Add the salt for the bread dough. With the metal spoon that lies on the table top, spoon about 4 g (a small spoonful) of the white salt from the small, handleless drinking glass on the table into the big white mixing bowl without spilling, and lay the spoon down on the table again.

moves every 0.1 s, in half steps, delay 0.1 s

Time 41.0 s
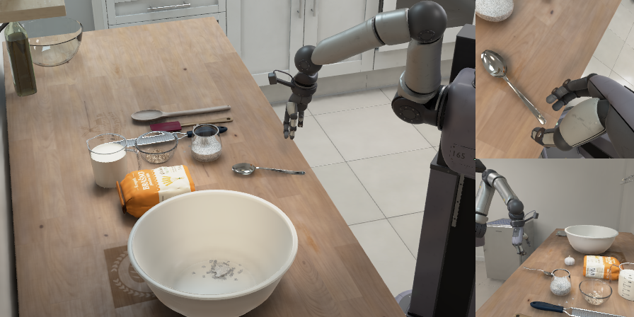C534 R534758666489582444492555583035t512515604i520563605m505563605r491534555e607678647

hold
hold
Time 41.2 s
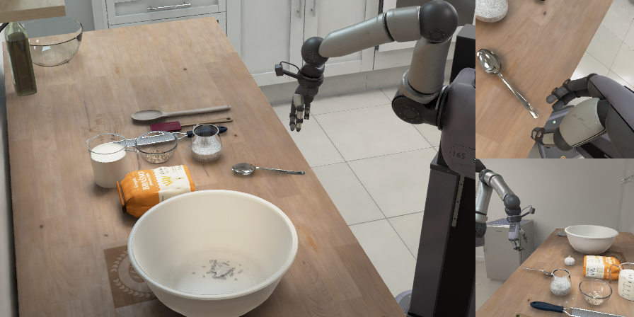C534 R536755666489582444492555583035t512515604i520563605m505563605r491534555e609678647

hold
hold
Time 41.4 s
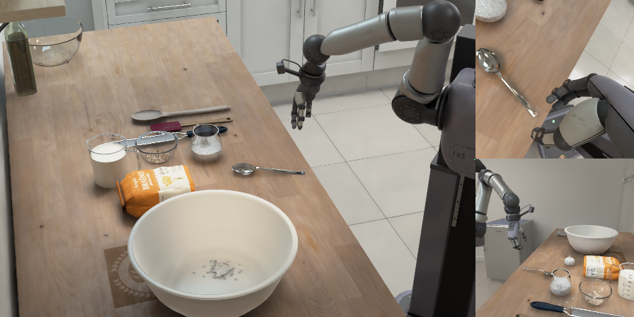C534 R536754666489582444492555583035t512515604i520563605m505563605r491534555e610678647

hold
hold
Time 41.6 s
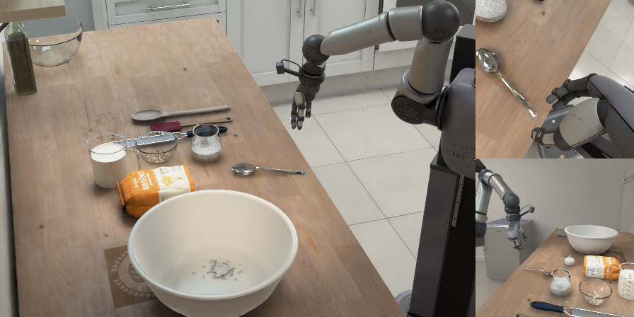C534 R536754666490582444492555583035t512515604i520563605m505563605r491534555e610678647

hold
hold
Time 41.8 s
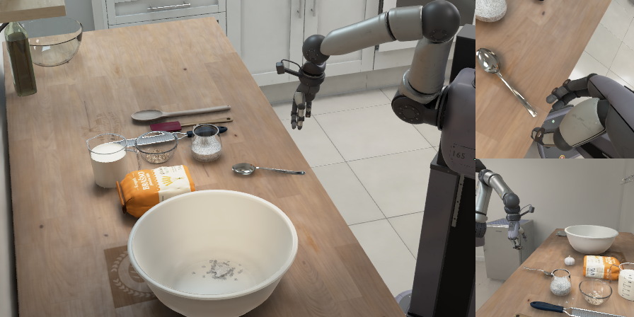C534 R536754666490582444492555583035t512515604i520563605m505563605r491534555e610678647

hold
hold
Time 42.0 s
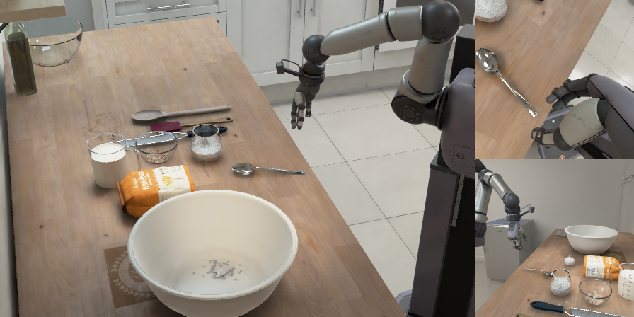C534 R536754666490582444492555583035t512515604i520563605m505563605r491534555e610678647

hold
hold
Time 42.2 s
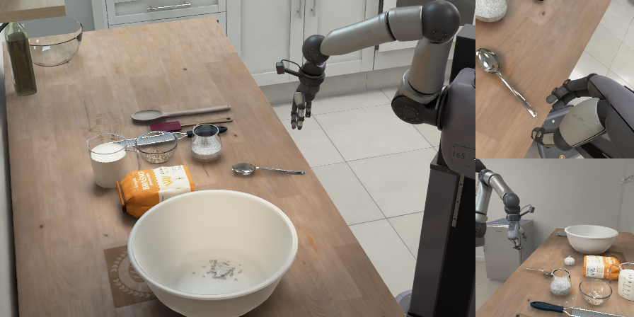C534 R536754666490582444492555583035t512515604i520563605m505563605r491534555e610678647

done
